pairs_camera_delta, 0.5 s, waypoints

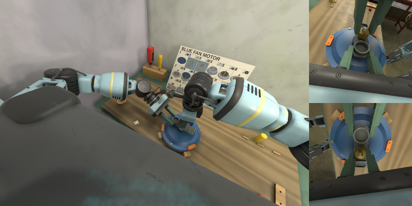R 133 86 494, 0 65 76, 34 -72 61, 25. L 90 81 535, 70 71 2, -60 61 -52, 33. Base. Camera 576, 0 -64 -77

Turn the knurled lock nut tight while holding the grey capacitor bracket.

R: position x=+0 y=+1 z=+1 rotation rx=+0.1 ry=+0.1 rz=+0.0 grip=+15 | L: position x=+0 y=+0 z=+0 rotation rx=+0.1 ry=-0.2 rz=-0.2 grip=-4 | base forward=+0 left=+0 turn_left=+0.0
